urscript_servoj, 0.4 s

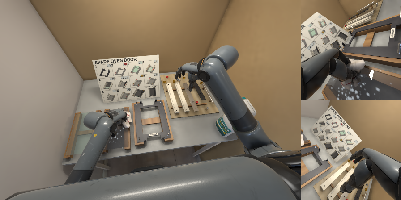R joints 7 39 -5 133 39 -89 15, 502 -240 249, 0 0 -100, 94 34 0, 85, tips 17 -4 123, 28 97 125, 6 97 125, -17 97 121. L joints -12 18 -27 120 19 -64 -12, 429 114 26, 0 0 -100, -76 64 0, 0, tips 18 -35 125, 24 -52 125, 6 -50 126, -13 -47 121. Torso joints 761. Base. Camera 120 -11 675, 57 -8 -82, -14 -99 0
servoj([0.1244, 0.6796, -0.0930, 2.3266, 0.6889, -1.5598, 0.2611]) # right
rq_move(30) # right
set_thumb([0.017, -0.004, 0.123]) # right
set_index([0.028, 0.097, 0.125]) # right
set_middle([0.006, 0.097, 0.125]) # right
set_ring([-0.017, 0.097, 0.121]) # right
servoj([-0.2178, 0.3203, -0.4666, 2.0878, 0.3259, -1.1150, -0.2177]) # left
rq_move(255) # left
set_thumb([0.018, -0.035, 0.125]) # left
set_index([0.024, -0.052, 0.125]) # left
set_middle([0.006, -0.050, 0.126]) # left
set_ring([-0.013, -0.047, 0.121]) # left
set_torso([0.761])
set_base([0.000, 0.000, 0.0000])

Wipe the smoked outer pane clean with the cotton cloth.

servoj([0.1278, 0.6794, -0.0943, 2.3224, 0.6901, -1.5600, 0.2609]) # right
set_thumb([0.017, -0.004, 0.124]) # right
servoj([0.0057, 0.2957, -0.4254, 1.8729, 0.4153, -1.1176, -0.2284]) # left
set_thumb([0.023, -0.076, 0.103]) # left
set_index([0.022, -0.028, 0.114]) # left
set_middle([0.006, -0.037, 0.118]) # left
set_ring([-0.012, -0.048, 0.121]) # left
